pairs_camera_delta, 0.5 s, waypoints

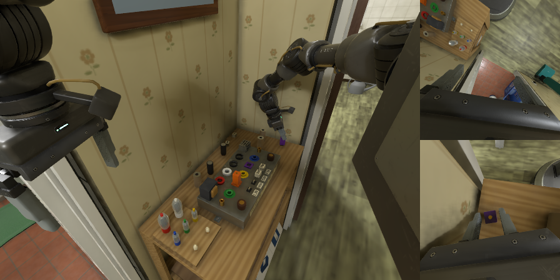R 385 -26 1049, 50 76 42, -20 57 -80, 39. L -188 69 300, 6 82 58, -28 57 -77, 110. Base. Camera 671, -6 -82 -58

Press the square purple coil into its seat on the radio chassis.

R: position x=+1 y=+20 z=+16 rotation rx=+0.1 ry=-0.1 rz=+0.0 | L: position x=+0 y=+0 z=+0 rotation rx=+0.0 ry=+0.0 rz=+0.0 | base forward=+0 left=+0 turn_left=+0.0
